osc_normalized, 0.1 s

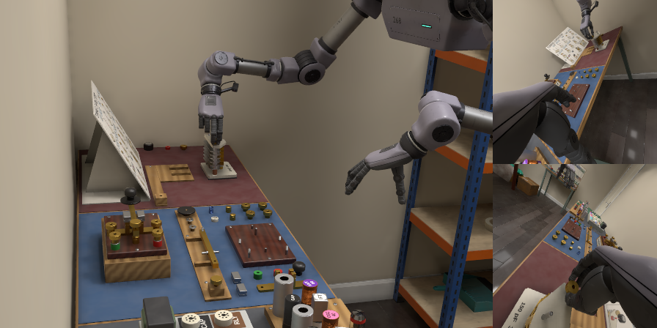R 499 -358 134, 1 3 -100, 34 94 4, 18, tips 14 30 124, 22 64 125, 5 62 124, -11 40 63, -27 38 57. L 369 289 189, 3 -4 -100, -64 77 -5, 96, tips 15 12 123, 26 -105 124, 5 -106 125, -16 -106 122, -40 -102 103. Base. Camera 1228 1323 721, -42 -84 -34, -90 43 5

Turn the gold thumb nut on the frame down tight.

[0.000, 0.000, 0.000, -0.008, 0.000, -0.281, 0.94, 0.000, 0.000, 0.000, 0.000, 0.000, 0.000, 0.000, 0.000, 0.000, 0.000, 0.000, 0.000, 0.000, 0.000, -0.010, 0.000, 0.000, 0.000, 0.000, 0.000, 0.000, -1.00, 0.000, 0.000, 0.000, 0.000, 0.000, 0.000, 0.000, 0.000, 0.000, 0.000, 0.000, 0.000, 0.000, 0.000, 0.000, 0.000, 0.000, 0.000]
